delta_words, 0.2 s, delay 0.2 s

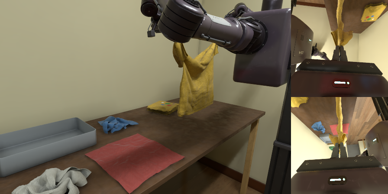R 443 -44 1215, -52 71 -48, 68 -1 -73, 4. L 138 -47 923, 60 57 56, -68 0 73, 3. Base. Camera 1271, 0 25 97, 100 -2 0

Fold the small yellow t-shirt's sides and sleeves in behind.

R right 0 close 1 L right 0 open 1 B500500500
